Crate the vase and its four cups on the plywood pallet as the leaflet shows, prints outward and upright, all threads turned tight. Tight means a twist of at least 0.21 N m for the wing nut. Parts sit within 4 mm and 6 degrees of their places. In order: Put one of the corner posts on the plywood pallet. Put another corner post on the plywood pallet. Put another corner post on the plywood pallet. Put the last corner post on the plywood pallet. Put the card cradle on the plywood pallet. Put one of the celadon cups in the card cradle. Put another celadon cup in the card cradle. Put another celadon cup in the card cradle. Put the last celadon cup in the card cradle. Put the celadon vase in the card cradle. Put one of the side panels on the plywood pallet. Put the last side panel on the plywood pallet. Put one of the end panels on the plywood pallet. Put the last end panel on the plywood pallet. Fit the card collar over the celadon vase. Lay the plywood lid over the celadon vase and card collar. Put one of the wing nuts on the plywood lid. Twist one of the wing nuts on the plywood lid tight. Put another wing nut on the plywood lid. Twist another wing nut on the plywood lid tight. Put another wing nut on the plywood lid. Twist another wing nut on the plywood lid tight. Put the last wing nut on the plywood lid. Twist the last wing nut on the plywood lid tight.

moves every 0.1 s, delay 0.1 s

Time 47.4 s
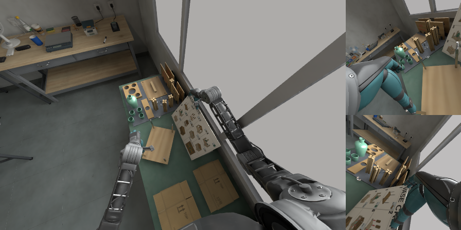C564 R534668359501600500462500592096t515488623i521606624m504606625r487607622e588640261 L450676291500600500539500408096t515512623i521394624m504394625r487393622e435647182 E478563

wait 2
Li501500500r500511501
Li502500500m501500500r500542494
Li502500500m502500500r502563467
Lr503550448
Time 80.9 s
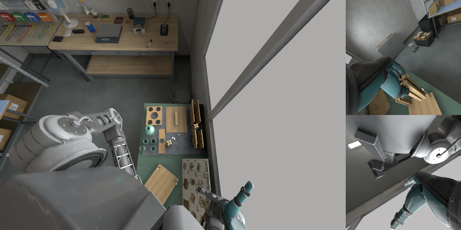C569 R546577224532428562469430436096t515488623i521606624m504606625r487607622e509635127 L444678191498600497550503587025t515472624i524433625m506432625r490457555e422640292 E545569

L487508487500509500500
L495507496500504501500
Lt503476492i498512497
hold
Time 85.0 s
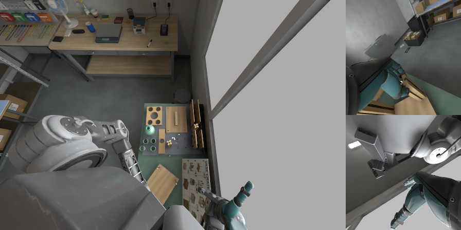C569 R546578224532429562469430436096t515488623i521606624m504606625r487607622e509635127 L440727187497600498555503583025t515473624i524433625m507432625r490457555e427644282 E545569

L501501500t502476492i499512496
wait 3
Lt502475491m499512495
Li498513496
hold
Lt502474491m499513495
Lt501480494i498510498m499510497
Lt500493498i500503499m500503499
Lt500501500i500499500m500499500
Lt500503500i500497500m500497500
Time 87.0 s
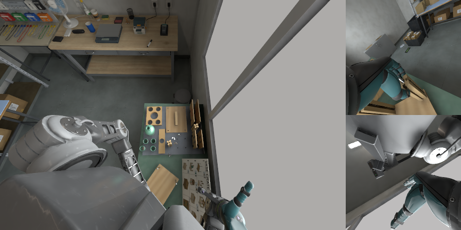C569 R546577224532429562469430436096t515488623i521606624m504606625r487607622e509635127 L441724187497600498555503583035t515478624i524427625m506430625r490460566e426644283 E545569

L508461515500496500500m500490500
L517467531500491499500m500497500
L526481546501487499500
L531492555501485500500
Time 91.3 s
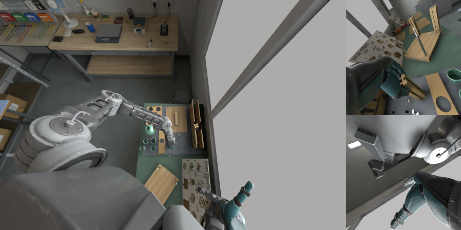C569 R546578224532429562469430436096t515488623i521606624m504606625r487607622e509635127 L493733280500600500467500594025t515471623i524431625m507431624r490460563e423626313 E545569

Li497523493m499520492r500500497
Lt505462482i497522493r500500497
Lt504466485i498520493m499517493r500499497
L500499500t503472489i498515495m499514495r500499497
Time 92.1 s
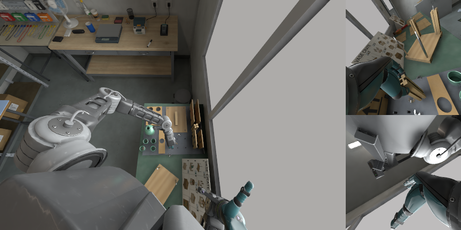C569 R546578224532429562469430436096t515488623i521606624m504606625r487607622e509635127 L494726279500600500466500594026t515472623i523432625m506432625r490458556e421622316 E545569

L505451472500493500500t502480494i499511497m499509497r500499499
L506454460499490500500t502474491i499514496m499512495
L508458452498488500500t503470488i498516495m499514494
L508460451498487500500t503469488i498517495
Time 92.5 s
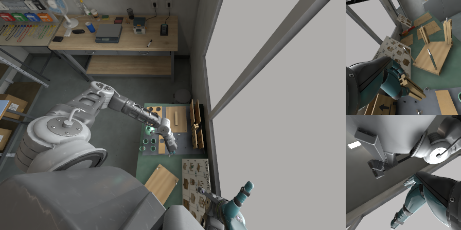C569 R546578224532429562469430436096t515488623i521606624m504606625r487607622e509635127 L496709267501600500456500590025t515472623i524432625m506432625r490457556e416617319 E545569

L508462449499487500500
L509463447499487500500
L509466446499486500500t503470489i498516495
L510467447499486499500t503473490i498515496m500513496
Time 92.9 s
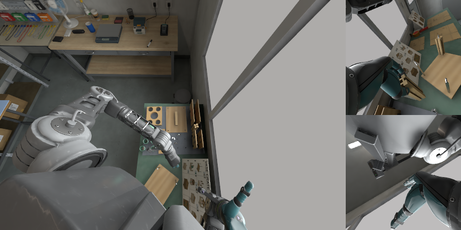C569 R546578224532428562469430436096t515488623i521606624m504606625r487607622e509635127 L500691243501600499438502579025t515472624i523432625m506432624r490457555e414623312 E545569

L509469446499486499500t503475491i498514496m500512496
L510472446499486499500t503477492i499513496m500511496
L509477447499486500500t502479493i499512496m500510496
L509484452500487500500t502480494i499511497m500509497
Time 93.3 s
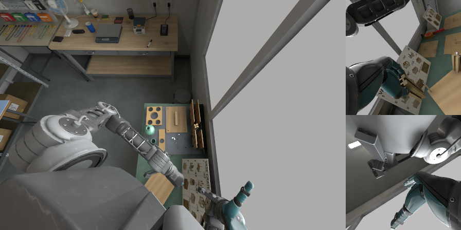C569 R546578224532428562469430436096t515488623i521606624m504606625r487607622e509635127 L504680220502600497424503565025t515472624i524432625m506432625r490457555e416636296 E545569

L506495466500491499500t502481494
L503505482500496499500
L500507495t502480493
Lt502477492i498513496m500511496
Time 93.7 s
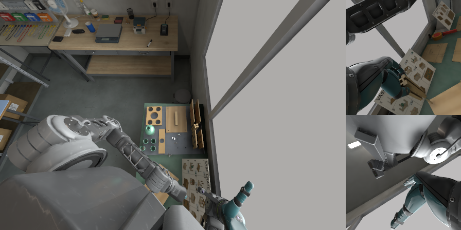C569 R546578224532429562469430436096t515488623i521606624m504606625r487607622e509635127 L506680211503600498419503558026t515472624i524432625m506432625r490457555e417641286 E545569

L500501499500500500500t502475491i498514496m499512495
L500500500t502473490i498515496m499513495
Lt503472490
hold
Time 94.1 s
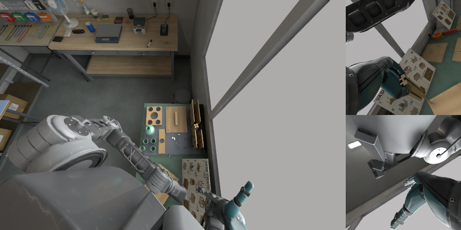C569 R546578224532429562469430436096t515488623i521606624m504606625r487607622e509635127 L506680211503600498419504558025t515472624i523432625m506432625r490457555e417641286 E545569

L500500500t503473490
Lt502475491i499514496m500512496
Lt502477492i499513496m500511496
Lt502478492i499512496m500510496
Lt502479493
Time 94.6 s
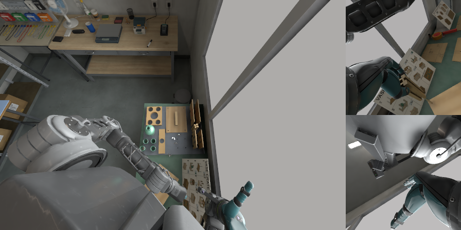C569 R546578224532429562469430436096t515488623i521606624m504606625r487607622e509635127 L506680211503600498419504558025t515472624i523432625m506432625r490457555e417641286 E545569

L501502500t502480494i499511497m500509497
L501503499501501501500t502478493i499512497m500510496
L501504499t502476492m500511496
L501504499
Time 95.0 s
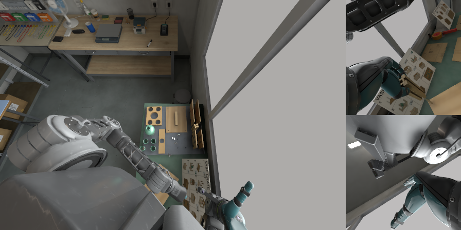C569 R546578224532429562469430436096t515488623i521606624m504606625r487607622e509635127 L506681211502600499419503559025t515472624i524432625m507432625r490457555e418642285 E545569

L500505500
L500504500
L500505500
L500505500
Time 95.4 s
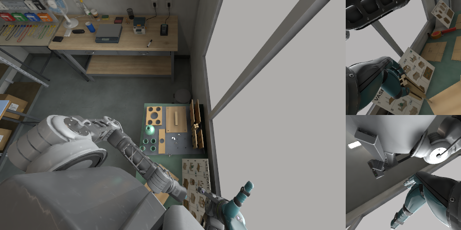C569 R546578224532429562469430436096t515488623i521606624m504606625r487607622e509635127 L506683211502600499419502559025t515472624i524432625m507432625r490457555e418642285 E545569

hold
Lt502477492m499510496
hold
L500500500
hold
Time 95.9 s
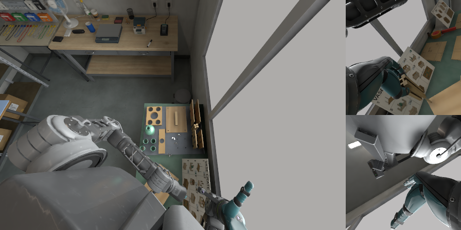C569 R546578224532429562469430436096t515488623i521606624m504606625r487607622e509635127 L506684211502600499419502559025t515472624i524432625m506432625r490457555e418642285 E545569

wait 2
L500511500
L500524500
L500538500
L500546500500499500500
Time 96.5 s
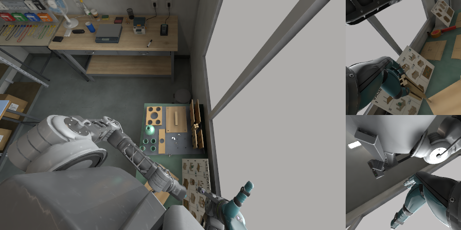C569 R546578224532429562469430436096t515488623i521606624m504606625r487607622e509635127 L506689211502600499419502559025t515472624i524432625m506432625r490457555e417642285 E545569

L500552500
L500552500
L500551501
L500548500500499500500t503477492i498513496m499511496
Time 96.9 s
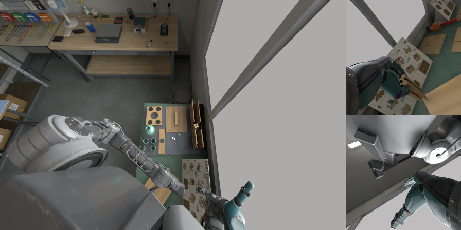C569 R546578224532429562469430436096t515488623i521606624m504606625r487607622e509635127 L506711211502600499419502558025t515472624i524432625m506432625r490457555e418643281 E545569

L499539500
L500527500
L500516501
L500509500t503475491
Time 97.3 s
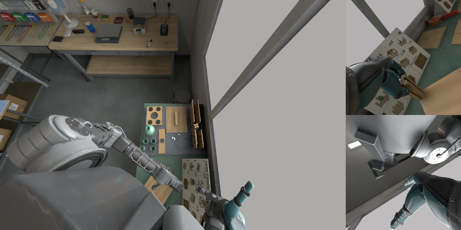C569 R546578224532429562469430436096t515488623i521606624m504606625r487607622e509635127 L506726211501600499418502558025t515472624i523432625m506432625r490457555e421644278 E545569

L500504500
hold
Li498514496
Lm500512496
hold
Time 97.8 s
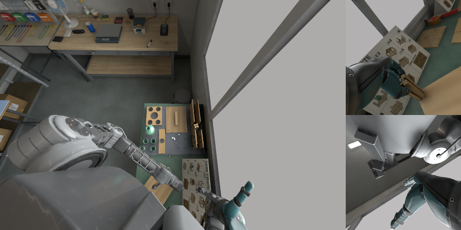C569 R546578224532429562469430436096t515488623i521606624m504606625r487607622e509635127 L506727210502600499418502558025t516472624i523432625m506432625r490457555e421645278 E545569

Li499514496
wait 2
Lt501487497i499507498m500506498
Lt499500500i499500500m500501500
Lt500502500i500498500m500498500
Lt500504500i500496500m500496500
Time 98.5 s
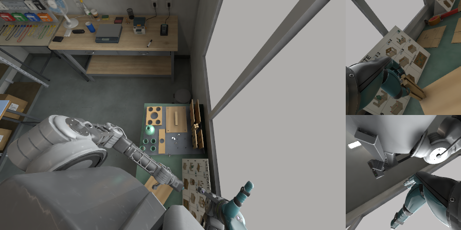C569 R546578224532429562469430436096t515488623i521606624m504606625r487607622e509635127 L506727211502600499418502558029t516475624i523431625m506431625r490457555e421645278 E545569

Lt500506500i500493500m500493500r500501502
Lt500507500r500502506
Lt500504500i500498500m500498500r500502508
Lr500502506
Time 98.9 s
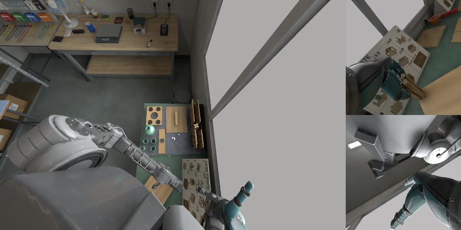C569 R546578224532429562469430436096t515488623i521606624m504606625r487607622e509635127 L506728211502600499418502558042t516481624i523424625m506425625r490459561e421645278 E545569

L500495500t499495500i501510500m500510500r500501505
L500486500m500505500e499498507
L502476506500498500500t500506500i500493500m500493500
L507466516500496500500m500489500
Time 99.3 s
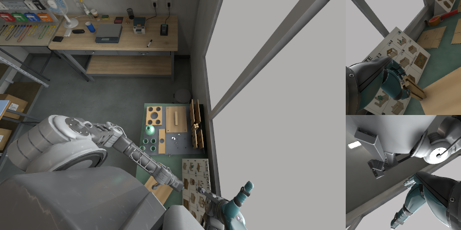C569 R546578224532429562469430436096t515488623i521606624m504606625r487607622e509635127 L506722211502600499418502557035t515478624i524430626m506428625r490460566e420644280 E545569

L512467531500492500500i499489499m500492500
L519477546500488500500i500497500
L523489556500485501500
L525495560500485500500
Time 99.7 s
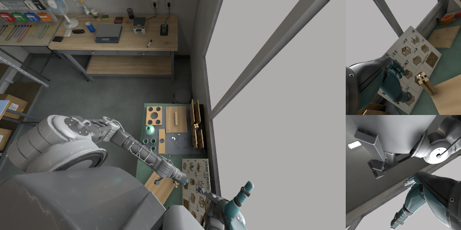C569 R546578224532429562469430436096t515488623i521606624m504606625r487607622e509635127 L512713225502600499411502546051t515486624i524420625m506420625r490460566e417642285 E545569

L525497560500485500500
L524499561500484500500
L525500560500484500500
L525501560501484500500
